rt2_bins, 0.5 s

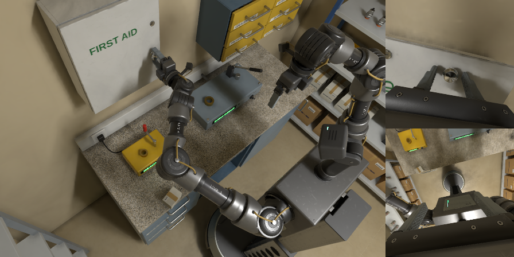R 316 21 767, 0 0 -100, 0 -100 0, 110. L 824 165 605, 100 -9 0, 0 0 -100, 58. Camera 144 634 1445, 33 -38 -87, -65 -76 9

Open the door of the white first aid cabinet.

0 128 128 128 128 128 128 0 129 128 128 128 128 128 187
